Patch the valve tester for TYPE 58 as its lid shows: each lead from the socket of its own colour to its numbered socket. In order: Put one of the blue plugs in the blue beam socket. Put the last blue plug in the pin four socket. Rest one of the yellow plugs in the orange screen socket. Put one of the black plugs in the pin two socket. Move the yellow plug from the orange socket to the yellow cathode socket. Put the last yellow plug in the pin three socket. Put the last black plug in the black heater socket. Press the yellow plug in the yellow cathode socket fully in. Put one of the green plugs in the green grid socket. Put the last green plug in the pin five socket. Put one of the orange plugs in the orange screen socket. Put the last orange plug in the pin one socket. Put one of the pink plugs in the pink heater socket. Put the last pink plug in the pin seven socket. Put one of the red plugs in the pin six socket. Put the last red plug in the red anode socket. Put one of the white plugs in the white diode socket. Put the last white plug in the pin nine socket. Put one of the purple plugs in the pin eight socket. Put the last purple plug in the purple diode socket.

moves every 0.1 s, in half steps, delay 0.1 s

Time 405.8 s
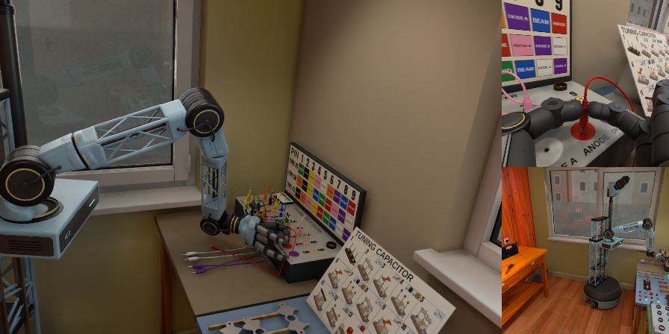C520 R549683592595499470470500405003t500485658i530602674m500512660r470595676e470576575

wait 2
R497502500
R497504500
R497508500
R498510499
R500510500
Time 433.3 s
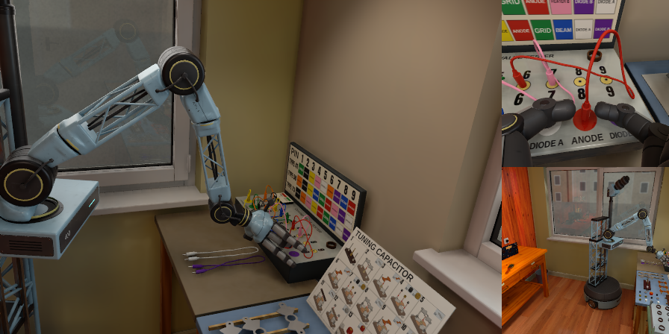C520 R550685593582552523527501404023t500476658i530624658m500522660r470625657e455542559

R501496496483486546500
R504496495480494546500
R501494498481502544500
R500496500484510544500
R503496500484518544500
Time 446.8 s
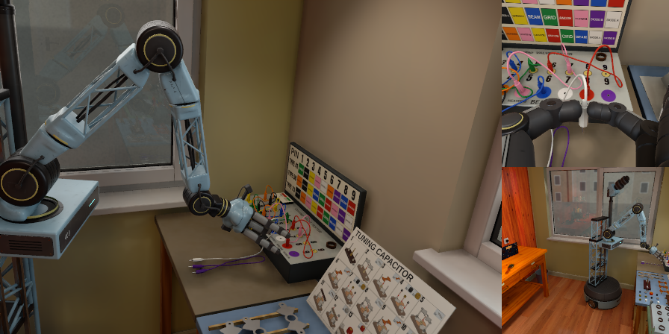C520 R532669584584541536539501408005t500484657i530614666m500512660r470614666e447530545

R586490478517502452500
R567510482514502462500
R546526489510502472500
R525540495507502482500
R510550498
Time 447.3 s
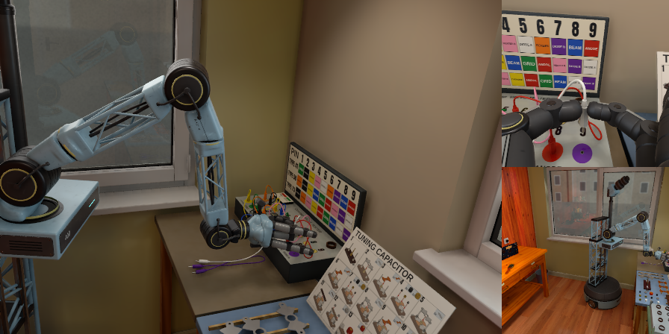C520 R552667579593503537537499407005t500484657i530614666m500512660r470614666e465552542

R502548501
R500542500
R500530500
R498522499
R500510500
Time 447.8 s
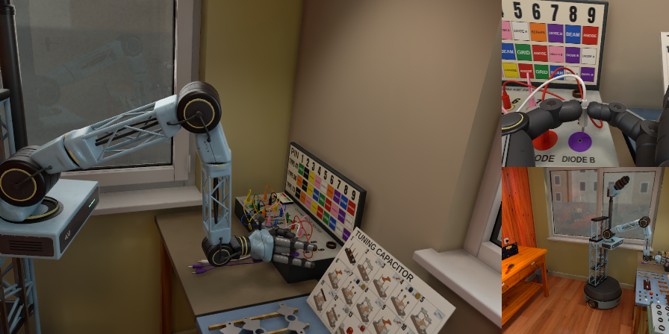C520 R554678578593499537537499407005t500484657i530614666m500512660r470614666e473566542

hold
hold
hold
R499506504
R499512507500500503500e502506510
R501514506e502506510
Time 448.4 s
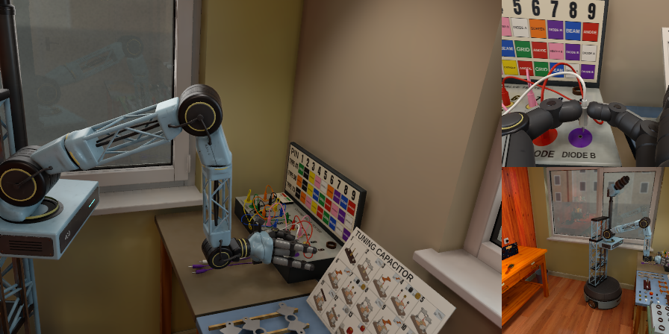C520 R554680579593499537537499407005t500484657i530614666m500512660r470614666e473567543

R502510501
R504512501
R507510504
R503508503
R498506499
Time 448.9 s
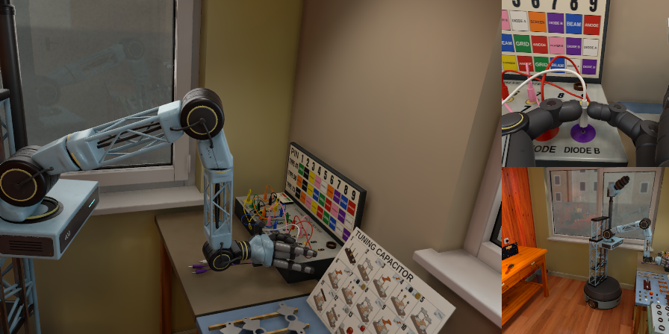C520 R555683580593500537537500407005t500484657i530614666m500512660r470614666e474569544

hold
hold
hold
R497502497t500503499i500505496m500494498r500505496
R494504498
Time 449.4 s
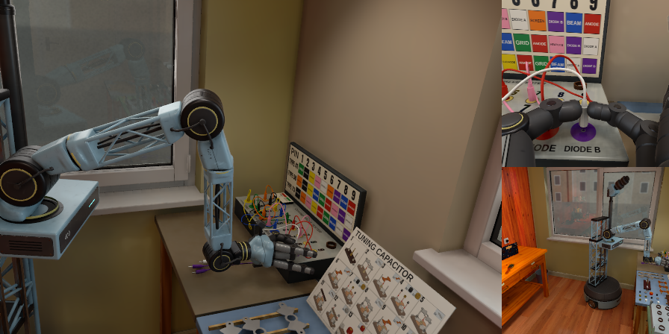C520 R555683580593500537537500407005t500484657i530614666m500512660r470614666e474570544

R496506499t500505498i500503497m500493497r500503497
R498510499i500502498m500492496r500502498
R502510501t500506497m500491495
R503508500t500507497i500503498m500490495r500503498
R504508501m500489494
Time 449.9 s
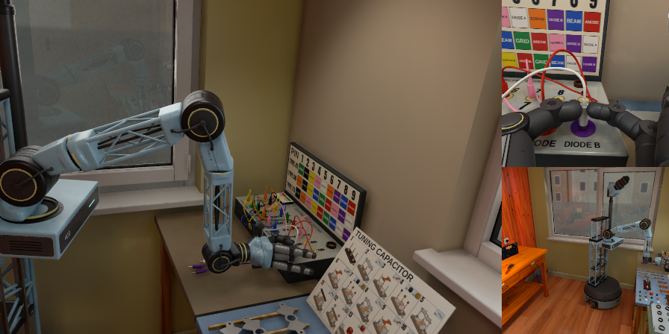C520 R554684579593500536536500407004t500484658i530612667m500512660r470612667e475571544

R506508502
R502506501t500508496i500501499m500487493r500501499
R497504500
Rt500508495i500498501m500486492r500498501
Rt500509495i500497502m500485491r500497502
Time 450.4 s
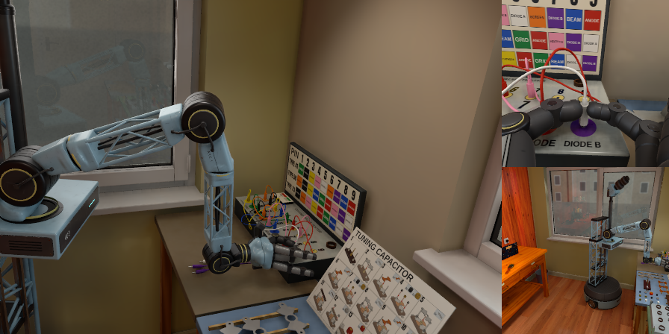C520 R554685580593500536536500407004t500484658i530614666m500512660r470614666e475572544

Ri500495504m500484491r500495504
Rt500510494i500494504m500484490r500494504
Rt500507496i500496503m500487493r500496503
Rt500503499i500501499m500495498r500501499
R500502500t500499500i500504497m500501500r500504497
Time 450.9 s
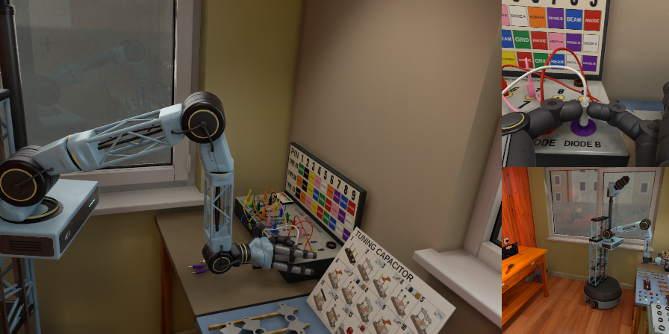C520 R554685580593500536536500407004t500484658i530608670m500512660r470608670e475572544

Ri500504497r500504497
Rt500499500m500501500
Rt500498500m500501500
Rt500496500m500503500
Rt500492500i500504497m500508500r500504497
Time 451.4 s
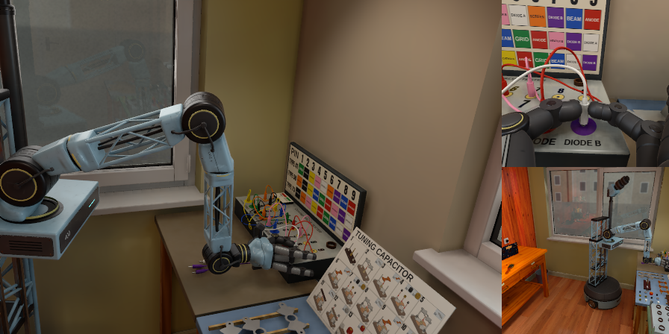C520 R554686580593500537537500407007t500483658i530612667m500513661r470612667e475572544

Rt500490500i500508494m500509499r500508494
Rt500489501i500509493m500506500r500509493
Rt500490502i500508494r500508494
Rt500492502i500505496r500505496
R501498506500500500500i500503497r500503497
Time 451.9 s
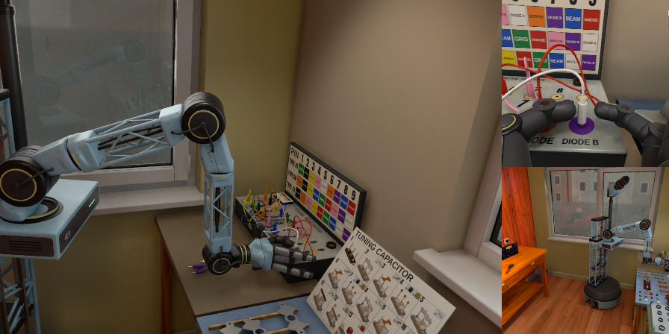C520 R554686579593500537537500407023t500476657i530621660m500522660r470621660e475572543

R502498504499498504500i500502498r500502498
R505496504495496509500
R506492502489492519500t500496502i500504496r500504496
R506488502484490528500t500497502i500504496r500504496
R504486501479490537500t500498502
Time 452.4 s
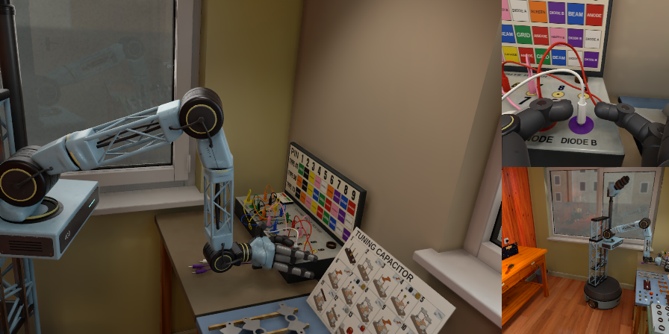C520 R555685579591508541541499409026t500472657i530622660m500522660r470622660e473566542

R503490500475490542500i500504496r500504496e443402515
R501492498476494545500t500501501i500503497r500503497e439408533
R501494498473498545500t500505500e441420534
R501496498473504545500t500505499
R501496496474510544500
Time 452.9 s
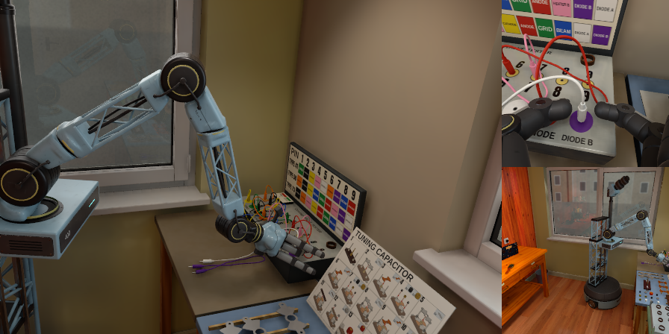C520 R555684580578547542548497413027t500472659i530621660m500522660r470621660e459545547

R500498500475516542500t500503499i500503497r500503497
R500500500477520543500
R500498500478524542500
R501498498481528542500i500503497r500503497
R499500502484532541500
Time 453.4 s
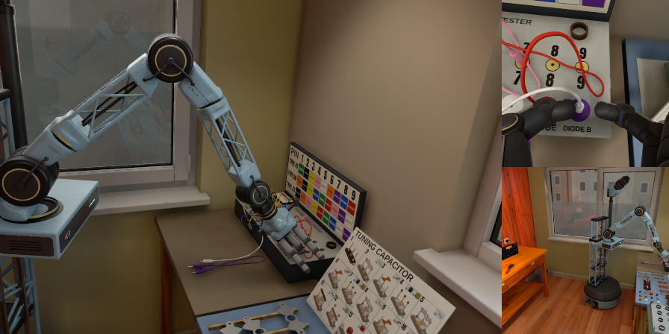C520 R555685578558579519536496407022t500476658i530620661m500522660r470620661e451535551

R499502502487538541500
R502504501490542541500i500503497r500503497
R503508505491544542500e533546522
R503510505495546540500t500499500i500503497r500503497e540554515
R503512505498544537500i500503497r500503497
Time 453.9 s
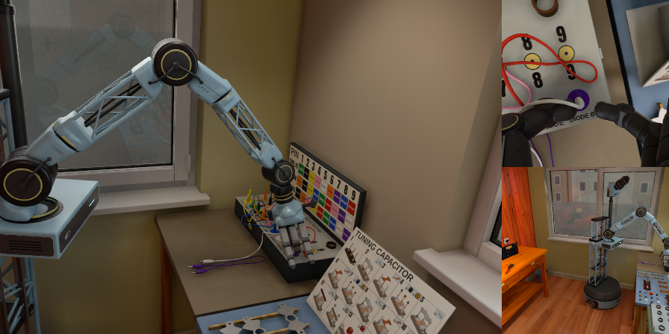C520 R554685578524597495501494400021t500477658i530618663m500522660r470618663e456543559

R503514505499538530500
R503512503499526520500
R502508501500516513500t500502500i500509492m500497500r500509492
R499504502501508506500t500505500i500509492m500495500r500509492
R500502500m500495500
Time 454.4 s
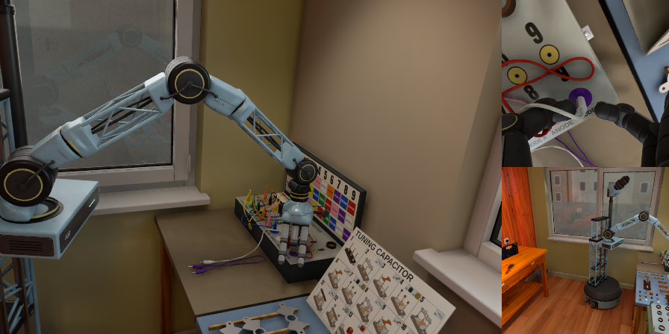C520 R554687579502600491477492403020t500477658i530618663m500521660r470618663e462552561

Rt500504500m500495500
Rt500498500m500495500
Rm500495500
Rm500494500
Rm500494500
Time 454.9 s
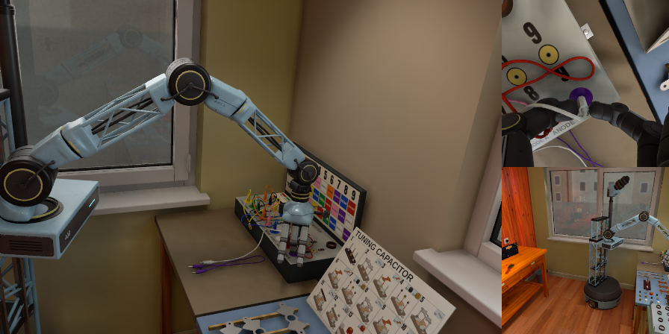C520 R554687579502600491477492403011t500478658i530620661m500513661r470620661e462552561

Rm500494500
Rt500506498i500504497m500494496r500504497
Rt500512495i500500499m500487491r500500499
Rt500517492i500496503m500480486r500496503
Ri500492506r500492506
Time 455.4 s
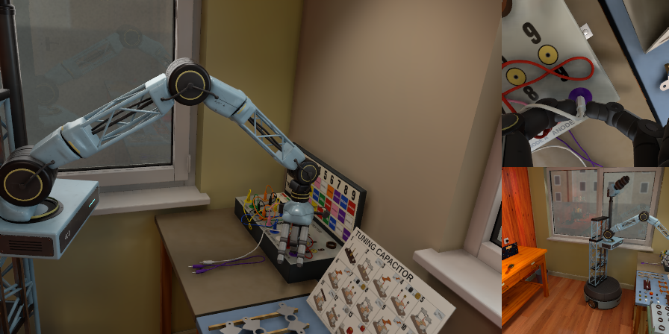C520 R554687579502600491477492403007t500479658i530621660m500509660r470621660e462552561

Ri500492506r500492506
Ri500492506r500492506
Ri500492505r500492505
Ri500492505r500492505
Ri500492505r500492505
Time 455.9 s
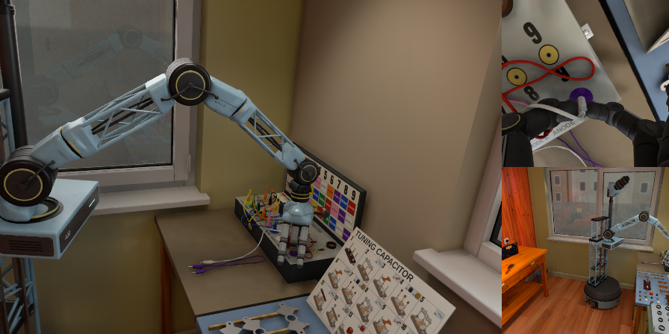C520 R554687579502600491477492403006t500480658i530610668m500509660r470610668e462552561

R500496497i500492505r500492505
R498490499498500499500i500492504r500492504
R498480499498500496500
R498466499499500494500
R498454499t500515493i500496501r500496501
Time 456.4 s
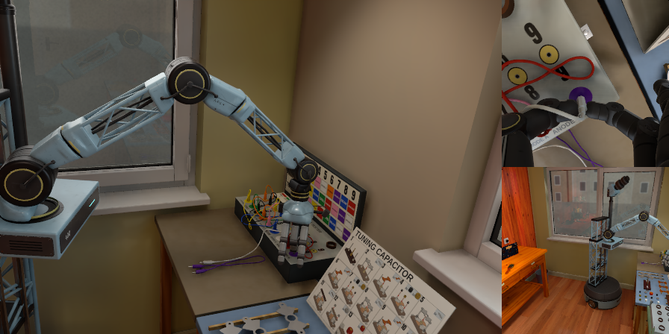C520 R554686579503600491477492403006t500480658i530598675m500509660r470598675e461550561

R496450505498502499500
R494448516498504499500
R487452528500506500500
R481460544500510500500
R475474562500514500500
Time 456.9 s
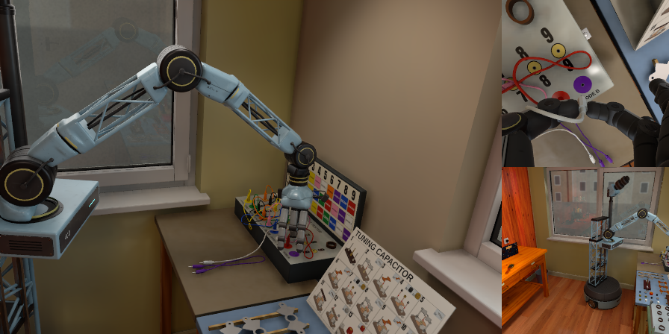C520 R552673582505599490474492404005t500481658i530594676m500510660r470594676e455543562

R468488580499516502500
R469502578499516502500e487502541
R475516565500514500500
R481528544500510500500
R487540525
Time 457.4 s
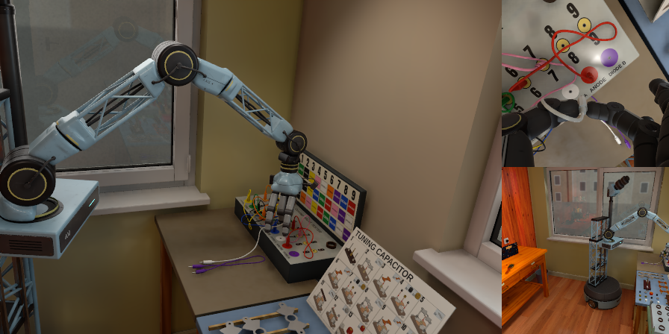C520 R545671599503599489462492408005t500481658i530594676m500510660r470594676e451542572

R495544512500502500500
R499542504
R500532500
R498524499
R500512500
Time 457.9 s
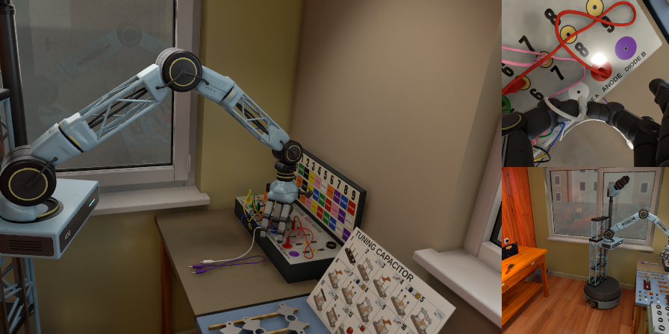C520 R543682603503599489459491409005t500481658i530594676m500510660r470594676e453547577

R500504500
hold
hold
R500502500502500501500
R500506503503500503500
R500510503503500503500
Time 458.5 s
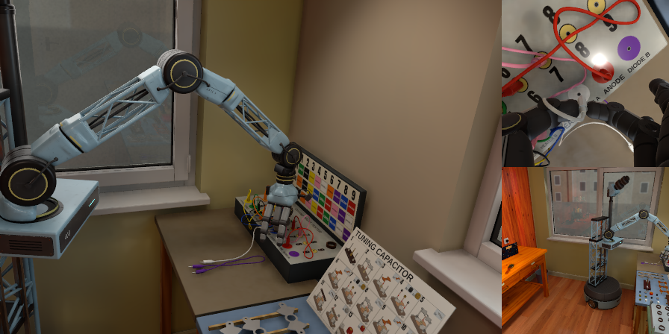C520 R543683603503599490459492409005t500481658i530594676m500510660r470594676e454548577

R502510501
R500508500
R500508500
hold
hold
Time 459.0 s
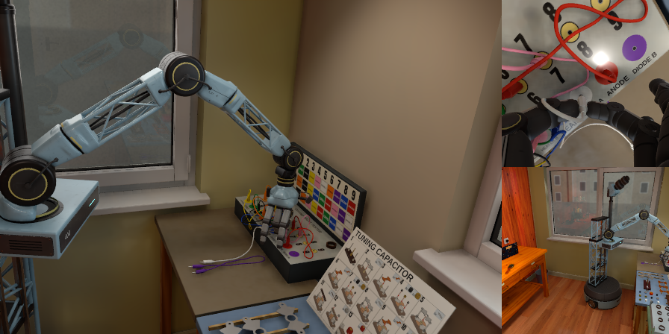C520 R544686604502600491459493409005t500481658i530594676m500510660r470594676e455549576

hold
R498508499
R498516499
R500522497
R500522497
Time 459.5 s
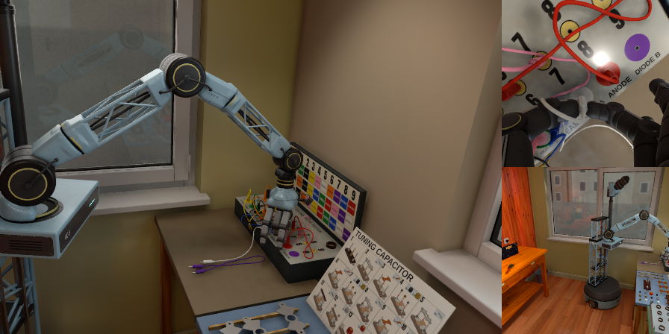C520 R544688604502600491459493409005t500481658i530594676m500510660r470594676e455550576

R497524497
R496528499
R497522500
R500522500
R501522498
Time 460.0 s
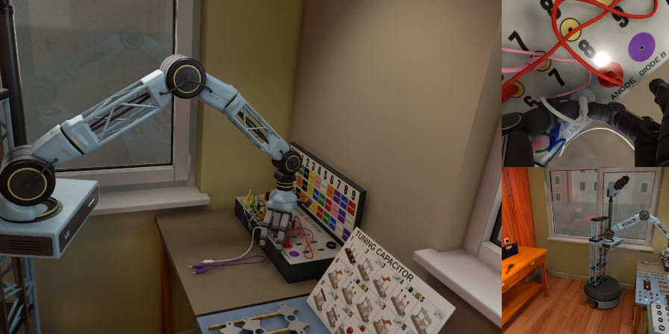C520 R544689604503600491459493409006t500482657i530594676m500511659r470594676e456552577

R499520494
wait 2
R499510494t500511495i500503499m500480490r500503499
R499502494t500507498i500513494m500489495r500513494
R499494494t500499500i500522488m500504500r500522488
R497484497t500493502i500521487m500512501r500521487
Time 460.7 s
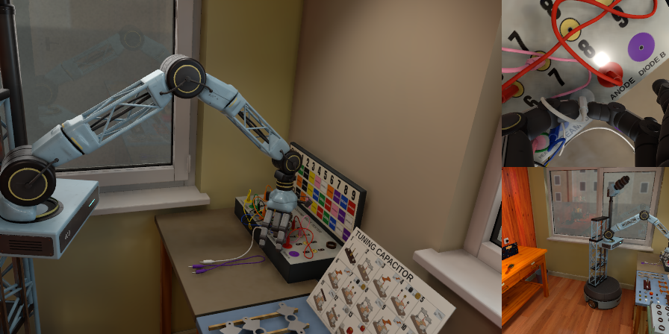C520 R543689604502600491459493409007t500481658i530605671m500511660r470605671e456551577

R490472502t500489500i500516489m500517500r500516489e488480493
R480460509t500487501i500512491m500516500r500512491
R466458513t500492500m500508500
R455458520t500497500
R454450521t500501499
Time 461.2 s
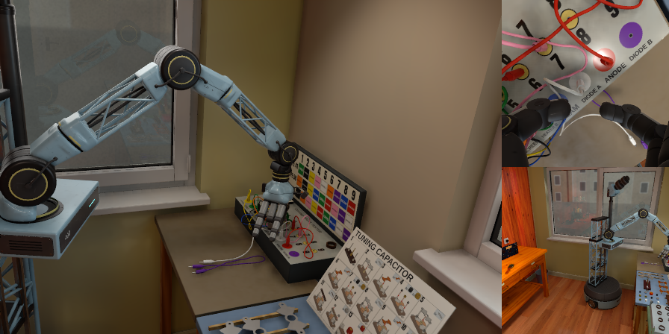C520 R538681606502600491459493409036t500469658i530623658m500528660r470623658e451545576

R455440520i500502498r500502498
R463446516
R477460509
R491482505i500503497r500503497
R496494502
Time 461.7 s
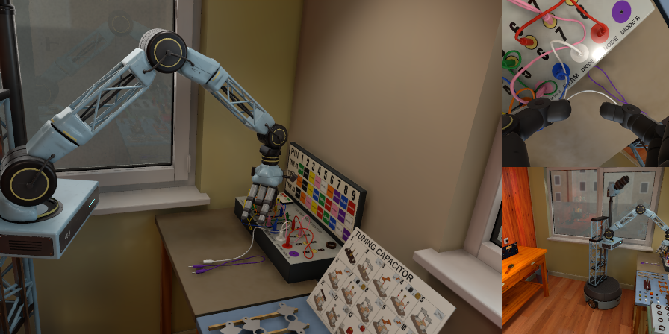C520 R529669610502600491459493409034t500470657i530623659m500528660r470623659e442534577

hold
hold
R493506496500498500500
R481512492500494500500t500501500i500502498m500499500r500502498
R463522482499490502500t500504500m500495500
R447530477500484503500
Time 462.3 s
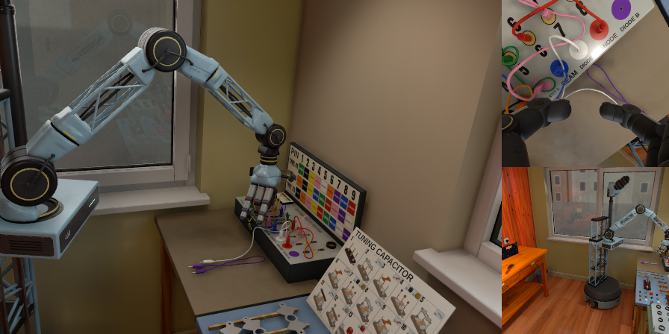C520 R527670609502600491461492408034t500470657i530622659m500528660r470622659e440533576

R429542470502480501500t500504500m500495500e485476477
R416550464502476501500t500503500m500496500
R407554459500474503500
R405556458500472503500t500503500
R402556458502472504500t500501499m500497499r500502498
